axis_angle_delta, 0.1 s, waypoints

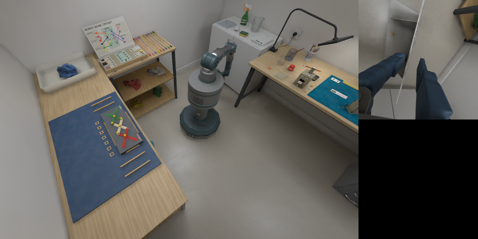R 546 28 324, 6 50 -86, 12 86 50, 32. Base. Camera -1095 -322 1778, 48 28 -83, 47 -88 -2

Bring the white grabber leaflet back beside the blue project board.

position: 0.3 -0.1 -2.6; rotation: -0.49 -0.71 -0.50 0.5
base: 0.0 0.0 0.0
